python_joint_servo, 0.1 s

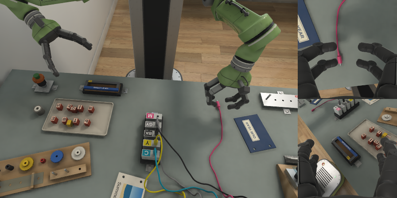R joints 64 -46 88 56 115 -147 66, 362 -333 151, 54 62 -57, 65 -74 -18, 126, tips 18 -74 147, 18 74 147, -18 74 147, -18 -74 147. L joints 2 -21 65 62 47 -111 116, 531 165 67, 26 -18 -95, -18 -97 14, 36, tips 19 26 130, 18 -26 130, -18 -26 130, -18 26 131. Torso joints 722. Base. Camera 859 -98 625, -55 3 -84, 7 100 -1
right.servo_j([1.109, -0.810, 1.530, 0.984, 2.013, -2.573, 1.153])
right.gripper.move(0.126)
right.move_thumb(0.018, -0.074, 0.147)
right.move_index(0.018, 0.074, 0.147)
right.move_middle(-0.018, 0.074, 0.147)
right.move_ring(-0.018, -0.074, 0.147)
left.servo_j([0.036, -0.369, 1.134, 1.086, 0.820, -1.935, 2.027])
left.gripper.move(0.036)
left.move_thumb(0.019, 0.026, 0.130)
left.move_index(0.018, -0.026, 0.130)
left.move_middle(-0.018, -0.026, 0.130)
left.move_ring(-0.018, 0.026, 0.131)
torso.move(0.722)
base.move(0.000, 0.000, 0.000)

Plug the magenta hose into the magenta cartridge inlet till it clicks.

left.servo_j([-0.009, -0.278, 1.143, 0.938, 0.752, -2.053, 2.201])
left.move_middle(-0.018, -0.027, 0.131)
left.move_ring(-0.018, 0.027, 0.131)
